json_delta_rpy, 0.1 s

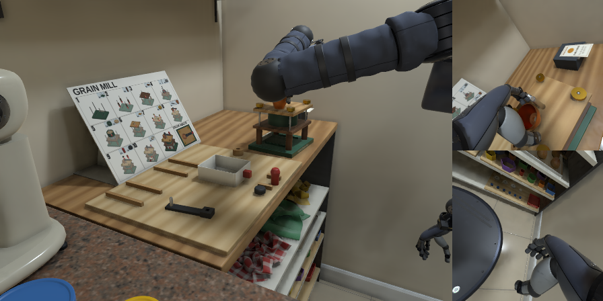R 96 -290 488, -37 0 -93, 93 0 -37, 60, tips 15 9 125, 21 84 126, 4 85 125, -12 85 122, -28 87 109. L 560 99 1086, -1 -3 -100, -98 17 0, 66, tips 15 -6 124, 23 -87 125, 6 -87 125, -10 -40 62, -21 -39 57. Camera -155 956 1308, 71 -61 -35, -65 -76 -1

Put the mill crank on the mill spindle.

{"left": {"ring": {"ring_x": 0.0, "ring_y": 0.0, "ring_z": 1.4}}}
